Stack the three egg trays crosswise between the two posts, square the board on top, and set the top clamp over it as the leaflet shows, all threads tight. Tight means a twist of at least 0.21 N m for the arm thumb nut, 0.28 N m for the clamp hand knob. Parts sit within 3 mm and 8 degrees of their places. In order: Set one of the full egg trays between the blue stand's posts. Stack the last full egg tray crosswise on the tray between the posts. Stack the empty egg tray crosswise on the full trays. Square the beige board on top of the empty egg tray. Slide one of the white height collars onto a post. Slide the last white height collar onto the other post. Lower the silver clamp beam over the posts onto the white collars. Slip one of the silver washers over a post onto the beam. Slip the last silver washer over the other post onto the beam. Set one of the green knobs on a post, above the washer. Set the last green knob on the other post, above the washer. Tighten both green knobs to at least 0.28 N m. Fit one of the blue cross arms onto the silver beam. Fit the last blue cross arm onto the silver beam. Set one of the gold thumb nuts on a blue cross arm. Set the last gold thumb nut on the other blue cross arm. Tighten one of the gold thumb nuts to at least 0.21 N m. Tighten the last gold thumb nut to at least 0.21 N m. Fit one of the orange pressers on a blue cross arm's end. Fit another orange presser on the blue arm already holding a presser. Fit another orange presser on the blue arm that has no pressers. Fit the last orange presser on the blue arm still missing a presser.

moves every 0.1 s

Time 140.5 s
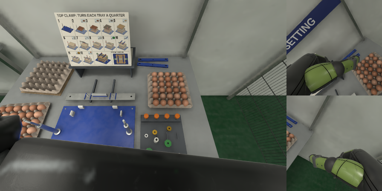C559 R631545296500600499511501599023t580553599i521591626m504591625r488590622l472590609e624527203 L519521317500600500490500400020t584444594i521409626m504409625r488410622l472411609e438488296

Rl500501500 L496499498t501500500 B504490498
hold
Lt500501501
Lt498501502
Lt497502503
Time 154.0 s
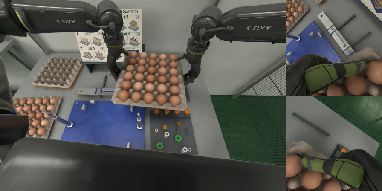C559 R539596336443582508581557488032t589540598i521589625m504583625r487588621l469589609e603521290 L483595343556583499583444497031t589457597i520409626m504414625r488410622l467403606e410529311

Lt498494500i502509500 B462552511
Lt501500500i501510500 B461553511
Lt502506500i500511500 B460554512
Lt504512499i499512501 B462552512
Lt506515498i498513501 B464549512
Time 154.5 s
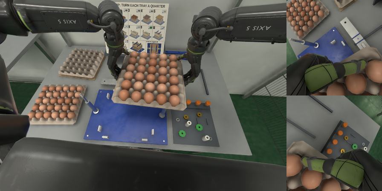C559 R540596336443582508581557487031t589540598i521589625m504583625r487588621l469589609e604522291 L484595344556583499583444497033t591460596i522409625m504415625r488410622l467403606e412529312

R496495501500502501500 Lt503508500i498511502l501499500 B465546511
Lt496491502i497511502 B470541509
R496495500 Lt495484501 B475534507
Lt494483499i498512501 B480527506
Lt497487497i499513500l500498499 B486519504
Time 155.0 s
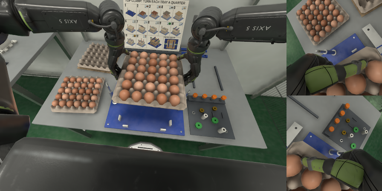C559 R540596337443582508581557487032t589540598i521589625m504583625r487588621l469589609e605522291 L485595344556583499583444497030t591457596i520408626m504416625r488410622l468403606e413529313

Lt500491495i500511500l501498499 B493510502
Lt501494495i501509500l501497499
Lt501496494i502509500
Lt501497495i502510500l501498499
Lt499496496i501511500
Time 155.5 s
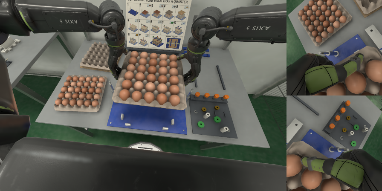C559 R540597337443582508581558487032t589540598i521589625m504583625r487588621l469589609e603522290 L484595344556583499583444497021t593449588i522409625m504416625r488410622l469401605e411529312

Lt495493499i500511500
Lt491495506i499512501
Lt487490505i498512502
Lt486488504i497511502
Rt495504502l497501500 Lt487487502i497513502
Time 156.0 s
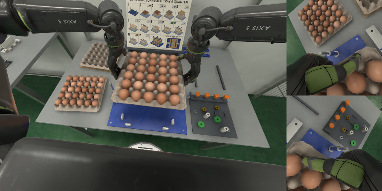C559 R540597336443582507581557487030t588541598i521589625m504583625r487587621l469589609e603522291 L484595344556583500583444497017t588444590i521407626m504416625r488410622l470400605e411529312

Rt494502504l495505498 Lt489488500i497515501
R494497500t493501506l494505498 L506498496t492491498i499516500
R494501500t493499506l494505498 L505502496t496495497i500514500
R494509499t495498505r500494500l496505497 L505509497500500499500
R495517499502500500500t495499504i500489500l500504498 L506517498
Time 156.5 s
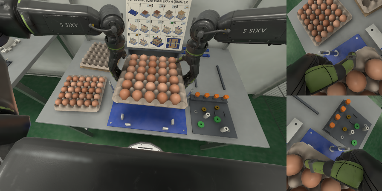C559 R540600337443582509580558486031t583541603i521591625m504583625r487586621l463594607e603523292 L484598344556583499583444497010t583437587i520408625m503416625r488413622l470400605e411530312

R495526499 L506525498501499499500t504503500i502502500
R495533500502500500500 L506533498502499499500t503503499i502504500
R494539500502500500500 L505539498502500499500t501503498i503506500
R494542499502499500500e490521513 L505542498502500499500t501501500i502510501
R494544499502499500500e488521513 L506543498503499498500t500500501i501512501
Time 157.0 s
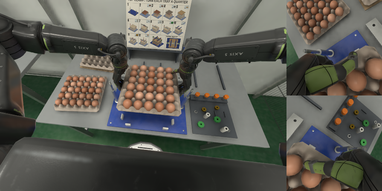C559 R540621337443582512581558488032t582539605i521590625m504583625r487586621l465594607e601533296 L484620343557582501582443496013t585440586i523407625m504416625r488413622l470400605e412541315

R494544499502499500500 L506543498503499498500i499515502
R494542499502499499500e491515509 L506542498503499499500i498514501e513522506
R494540499502499499500e488527510 L507539498503499499500i497515501e515520506
R493536499e493536506 L507535498t499499500i497516500e509512504
R493529499501500500500e494532504 L507528499t500503501e511519503
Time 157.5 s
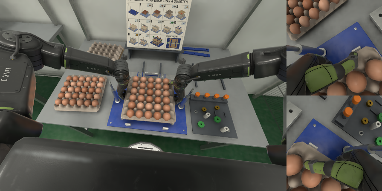C559 R540645337444582514582557491032t582539604i521590625m504583625r487586621l465594607e598548300 L484645343558582506582443495012t586440587i520409625m504417625r488414622l470400605e417553317

R494522500 L508521499501500499500t498500501i499517500e509519502
R493513500 L507513498t501504501
R492505500 L507504498t503508500i500516500
Lt506512499i501515501
Rl502493502 Lt501504500i502514501
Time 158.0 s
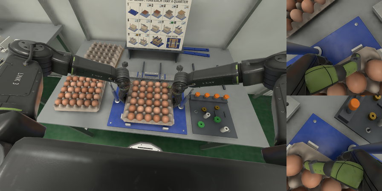C559 R540654337445582516582557492032t582539605i521590625m504583625r487586621l465594607e597555301 L484653343557582506582443495018t589447587i520410625m504418624r488415622l470400605e418559317

Rl503492503 Lt495494501i502513501
Rl504492503 Lt493489501i501513501
R493496500500500501500l504494502 L508495500502501499500t493491501i500512501
R492499499502501501500 L508498501504502499500t496495500i499512500
R492503499503501501500r500496500l502494501 L508501500504502499500t500499500i498512500
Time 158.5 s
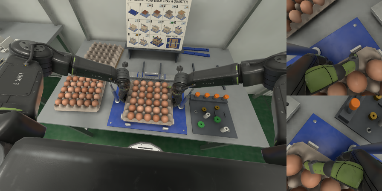C559 R540655337445581517582557492032t582539605i521589625m504582625r487585621l468591609e597555301 L484654344557582508582443492013t584441588i522409626m504418624r488414622l470400605e419559317

R492505499 L507503499t503504499i497511500
R492506500 L507505499t507509498i497511500
R492506500 L508505499
R493505500 L508505498t498498501i499511500
R493504500 L508504498t494493502i500512500
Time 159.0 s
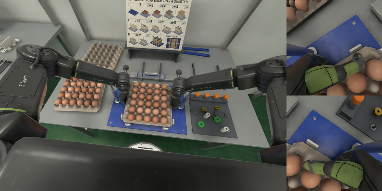C559 R540660337445581519582557493031t582538605i521588625m504581624r487584622l468590608e596559301 L484659345557582509582444491019t589448587i519410625m504418624r487415622l470400605e420563317

R494503499500500499500l499495502 L506502498500500500500t493492502i502510501
R497501499499501496500t496503502l498493502 L503500499500500503500t495494501i503508502
R500500499499501494500i500494501r500498500l497493502e493504503 L499499500501500505500t498497500i503504502r500503500
R503498499499501493500t494505502r500498500l498493502 L495497501502499507500t500500499i503501502r500503500
R505494498499502492500t494506502l500493502e496500502 L493494500502499507500t503504498i503496501
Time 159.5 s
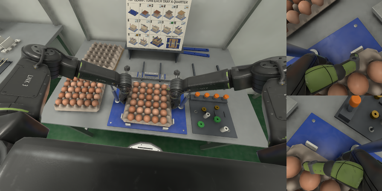C559 R541661337451585520586551493031t582536605i521584625m504580624r487581622l466585610e593561302 L482660345551586511586450490010t585442588i522415626m504420624r488419622l470400605e423563318

R506489498500502493500t494507502l502495501e499497501 L492490499502499506500t504505498i502490499
R505485498500501495500 L494485498501499505500t498498500i499488497
R503482499 L497482497t495494502i498496499m500504499
R501486499t495503502l501507498 L500488497t494493502i497502500m500502500
R500492499t494500504i500498500l502507498 Lt496495501i498505501
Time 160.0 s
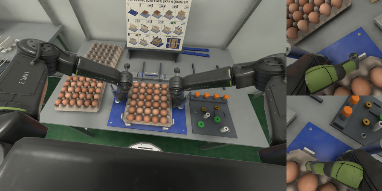C559 R543656337458588522589545492025t577542607i521582626m504583625r487582622l468579612e594558302 L479655345545589513589456490013t584440588i522406625m504419625r488419622l470400605e422559319

Rt495500503i500498500l501507499
Rr500499500l499506498 L500499499i500502500
Rl497507498
R498494499l498504499 L500494499
R498486499 L500486499
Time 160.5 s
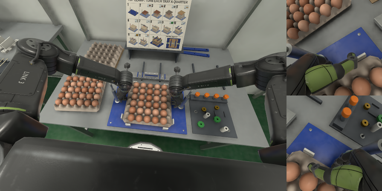C559 R543655337458588521589544491024t572543610i521582626m504582625r487582622l466589609e594557302 L479654345545589512589456491009t582438588i521409626m504419625r488419622l470400605e422558319

R499474499 L501474499
R500461498500500501500 L501461499500500499500m500502499e491474499
R501452498r500498500 L501452499
R502447498500499502500r500499500e514466491 L501447498500501499500
R503445499 L501446498500501498500
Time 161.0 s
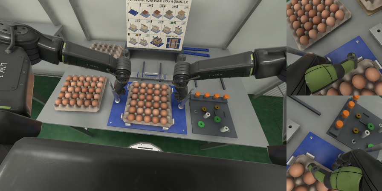C559 R543634337456587521588546492023t572542610i521581626m504580624r487581622l467589609e600544300 L480633345546588512589455490008t582438588i521409626m504421624r488420622l470400605e417545318

R504444499500500502500 L501445499500500498500
R503446498 L501447499500500498500
R502449498500500502500 L502449499
R501457499 L501457498500501499500
R501468499 L501468499
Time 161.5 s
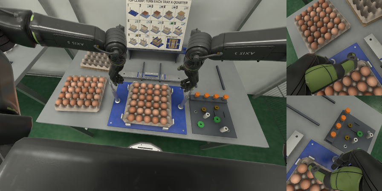C559 R545606337454586522587549492023t572542610i521581626m504580624r487580622l467589609e606530293 L481606344549586513587452489008t582438588i521409626m504421624r488420622l470400605e412532313

R501482499499500501500 L500482500
R500492500 L500493500
R500498500
hold
hold
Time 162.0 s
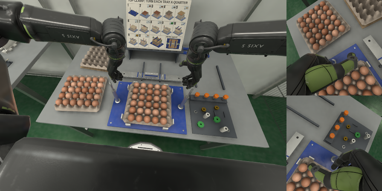C559 R545602337453586521586550491023t572542610i521581626m504580624r487580622l467589609e607529291 L481602344549586512587452489008t582438588i521409626m504421624r488420622l470400605e411530313

hold
hold
R500500499 L501499499
hold
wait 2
Lt493504508m500489502r500490500l497511504
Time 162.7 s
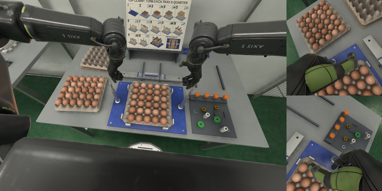C559 R545602337453586521586550491023t572542610i521581626m504580624r487580622l467589609e607529291 L482602344549586512587452489008t581438588i521409626m504420624r488420622l470401605e411530313

hold
Lt493503507m500491501
hold
Ll500501501
hold
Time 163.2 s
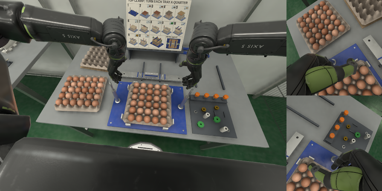C559 R545602337453586521586550491023t572542610i521581626m504580624r487580622l467589609e607529291 L482602344549586512587452489017t574442597i521409626m504410626r488410622l467411609e411530313

Ll501500500
hold
Ll500499500
hold
Ll499497499
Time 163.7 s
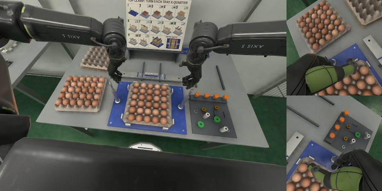C559 R545602337453586521586550491023t572542610i521581626m504580624r487580622l467589609e607529291 L482602344549586512587452489017t573442597i521409626m504410626r488410622l467412610e411530313

hold
Rt499503500i500509499m500507501r500508500
Rt505510493i500510500m500511501r500509500
Rr500508500
Rt505507493
Rt504503495
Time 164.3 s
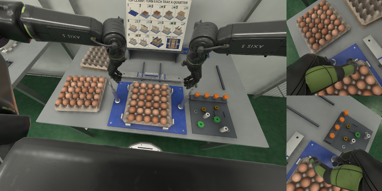C559 R545602337453586521586550491023t577552603i521591626m504590625r487590622l468590609e607529291 L482602344549586512587452489017t573442597i521409626m504410626r488410622l467413610e411530313

hold
hold
hold
hold
hold
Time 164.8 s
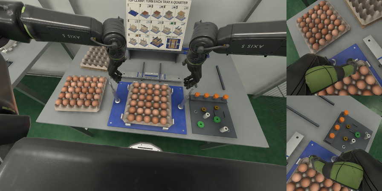C559 R545602337453586521586550491023t579552600i521591626m504590625r487590622l467589609e607529291 L482602344549586512587452489017t573442597i521409626m504410626r488410622l467413610e411530313

B501504504
B506514516
L498500499 B512527533
B516540548
Rt500501500 B519549558
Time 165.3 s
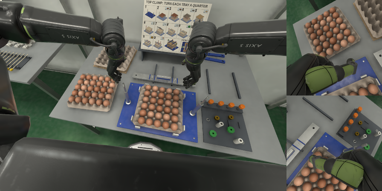C559 R543602338452585521586550491023t579552600i521591626m504590625r487590622l467589609e607529289 L480602345549586512587452489017t573442597i521409626m504410626r488410622l467413610e413531314

B520553562
Rt500501499 L498498497500500499500 B519551560
R504498494501500500500t501500499 B517545554
B513534542
B508521526
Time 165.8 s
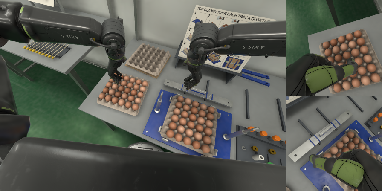C559 R546602336454586521587549491023t580553599i521591626m504590625r487590622l467589609e611529288 L482602343550586512586451489017t573442597i521409626m504410626r488410622l467412610e415530312

R507499498
R505499499t500501499
L504499499
hold
Rt501500500
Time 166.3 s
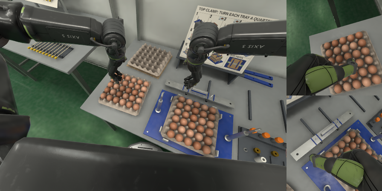C559 R545602337453586521586550492022t581554598i521591626m504590625r487590622l467589609e606529292 L481602344549586512587452489017t573442597i521409626m504410626r488410622l467412610e410530313

Rt501500500
hold
hold
Rt500500499
hold
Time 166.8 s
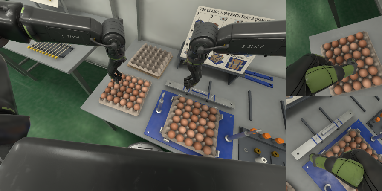C559 R545602337453586521586550492022t581554598i521591626m504590625r487590622l467589609e607529291 L481602344550586512587451489017t573442597i521409626m504410626r488410622l467412610e411530313

R499500500 L498500500
R493504502500501500500t501500500 L493505505500501500500
R486511505500502501500 L486511511500502499500
R479518508501503501500 L477517520500504498500
R472524512501505501500 L469524527500505498500
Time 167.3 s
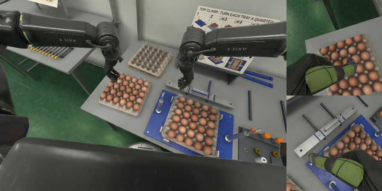C559 R538608340453585523586550489022t582554597i521591626m504590625r487590622l467589609e602531296 L474608351552585509585450486017t573442597i521409626m504410626r488410622l467412610e407534311

R465530515501506502500t500501499 L463529532500506497500
R461534516501506503500 L459533536500507497500
R461534516501507503500 L457534537500507497500
R462535516502507502500t501500499 L457535537500507497500
R462536516502507502500 L459536536500507498500
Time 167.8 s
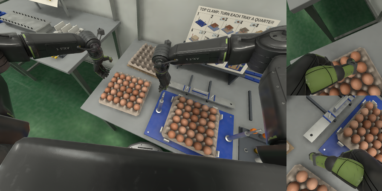C559 R518628350453583530582554479021t583555596i521591626m504590625r487590622l467589609e582544308 L452627370557582501580445475017t573442597i521409626m504410626r488410622l467412610e400546307

R466538514501506502500 L464537532501507498500
R476540509501506503500 L475539524501506498500e512525508
R488537505502505502500t501500499e479525502 L486537513501505498500e513522507
R496529501e486518500 L496529505
R500519499e493512499 L501518500
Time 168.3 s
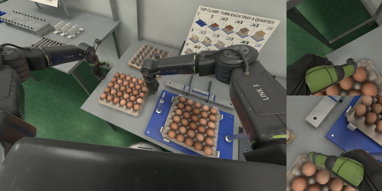C559 R508647354453581535578556474021t584555595i521591626m504590625r487590622l467589609e568558311 L442646379560580496575442468017t573442597i521409626m504410626r488410622l467412610e404558309

R502509498 L503508499
hold
hold
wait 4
L502498499
hold
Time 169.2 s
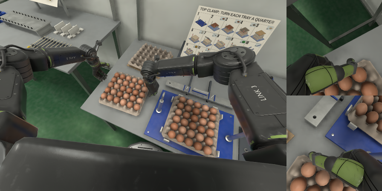C559 R509648354453581535578556474021t584555595i521591626m504590625r487590622l467589609e567560311 L442647380559580496576443468017t573442597i521409626m504410626r488410622l467412610e405559310

hold
R500506501500500501500 L502504498
R499514502 L504511497499500500500
R498522501500500502500 L505520496
R498526501 L505524497
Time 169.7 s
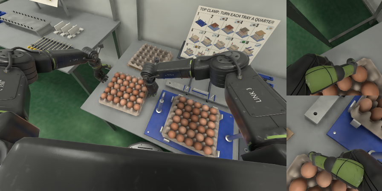C559 R508654355452580535577558474021t584555595i521591626m504590625r487590622l467589609e566564310 L444652379560580495575442469017t573442597i521409626m504410626r488410622l467412610e407562311

R497526500 L504525497
R496522500 L505522497
R493513501 L508512496
R490504503 L512503494
R487500504t499500501m500502500e486512496 L514499494
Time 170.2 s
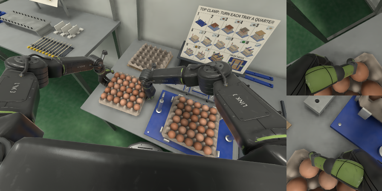C559 R505663357452580535577558474020t584555595i521591626m504590625r487589622l467589609e559571309 L447662378559580496576443469018t573442597i521408625m504408625r488409622l467412610e411568312

R486499503t499499502m500503501r501502500e488515495 L515498494
R487494503t498499503i500497500e493512496 L515493495i499505500m501504500r499505499
R489488502501499503500t496499504i499493500m500498503r501497500e501507497 L514486496499500499500i499511500m501509499r499510499l499498499
R491479503498499505500i499489500m500493502r501491501e504502499 L513478498496500500500i499516501m501515499r499514500l499497499
R493472503495500507500t498498502i499484501m500487501r501484501e505497501 L512472499492500500500i499518501m501516499r500518500l499495498
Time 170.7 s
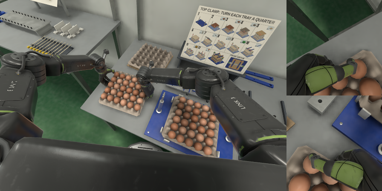C559 R503661357453582533578556472028t582554598i521598624m504596627r488598621l467593608e560576306 L448658376557582495577444470022t573441596i521404624m504405625r487405621l467410609e411564311

R493470503493500507500t502493500m500485500l499495502e500492503 L513471500491501500500t503506501r501518500l499494497
R492474502493500506500t504486500l499494502 L514476499491501501500t506514502i499517501r501518499l500501500
R490481502496500505500t504484501 L514484498t506514502i500516501r501518499l501503501
Rt503484502 L514491497496501498500t505514502i500516501r501517499
Rt500489503l500497501 Lt505515502
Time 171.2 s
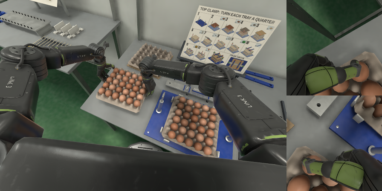C559 R504653358449583525576556467040t586537599i521594625m504591627r488594622l467590609e562573307 L448650378555582486579443476024t580451596i521412626m505412625r488411621l468412609e414561314

R489491501t495506503l500498501 Lt503513502i499511501r500514500l499499500
R489490501t493515502l501499500
R490485502501500503500t490522501l501499500 L515491494499501499500
R491479503501499503500t488525501l502501499 L514484493
R491470504500499503500t487524501l501504499 L512475493499500499500i500492498r499494500
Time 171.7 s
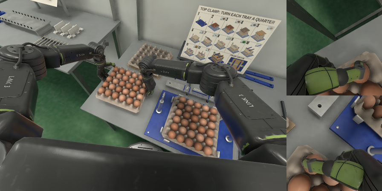C559 R504651358449582524576557468039t586540600i520595624m503592627r487595622l467591608e563572307 L448647377556582487579443477028t584458594i521414626m505416625r488414622l467411609e413560313

R491462504500499503500t488519502l501506498 L510468493499499499500i500490497r499490499l501500500
R492452504500499502500t494508503m501489499l499506498 L508458493499499499500t498502503i499491497r499488499
R494445504500498502500t498495504l499501500 L506450493500498499500t498494500i499496498m500510499r499495499l501504501
R496442502500497502500 L507444493500496498500t497491500i499503501m500513499r500503500l501507502
R499441500500497501500e499484504 L510443491500496498500t496491500i500511503m500515499r501507501l500508503e493472495
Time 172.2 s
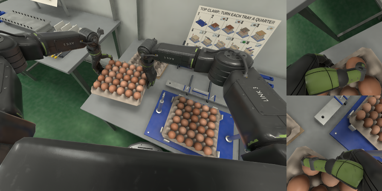C559 R504629360447582522578557473037t587539601i521592625m504589627r488592622l467595607e567560310 L448627375557581489579442481040t584460596i520401623m505408625r487402621l467405607e405549310

R505442495500496501500t498499502l500494502e511471501 L517444487500496499500
R513446491500495501500 L524447482500495499500t496493500r501509501
R521453486501494501500t499500501 L533455475500494498500t497491499r501513500
R527461481501494501500t500497501 L539461471500494498500t497489499r501516500
R532470477500495501500l501496501 L545470468499495498500t497488498r501517499
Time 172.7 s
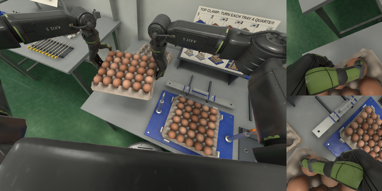C559 R515606355447583519580556480037t588538601i521592625m504588627r488591622l467590609e581548308 L458605366559580496580441487031t585455594i521406625m505412625r487409621l467408608e401537306

R534477476500495501500t498496502l501494502 L547477467499496498500t497490499r501518499
R534481476500495500500 L548482467499496498500t497492499e516487508
R532483477500496500500 L546484468500496498500e518487509
R526485480500496501500t495499504l500499500 L540486472500496498500e518490509
R519487483500497501500t493499506l499501500 L533487477499497498500e517492509
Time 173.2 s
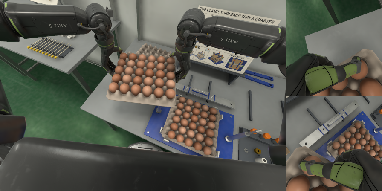C559 R535599344447583516582555487042t588533602i521591625m504588627r488591622l467589609e601544298 L477598351560580501580440491021t585448592i521408625m505414625r487412622l467409609e405531309

R511490488500498501500t491498507l499504499 L526490483499497498500
R505491492t491499507l498506498 L520491489
R499493495500499501500t495499504l499506497 L513493494
Rt499499501l500499500
hold
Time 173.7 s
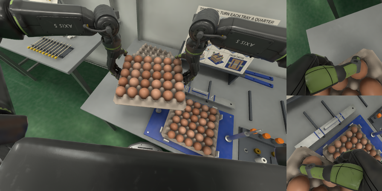C559 R541598340447583515583555488046t585529606i521592625m504588627r488591622l466593608e607543294 L483597346560580502580440493021t585447592i521408625m505414625r487412622l467410609e408530310

hold
Rt499499501l501500500 L507494498 B499497496
Rt499498501l500503499 B494487483
Rt499497501l500505498 B487473466
Rt500498500l499506498 B481462451
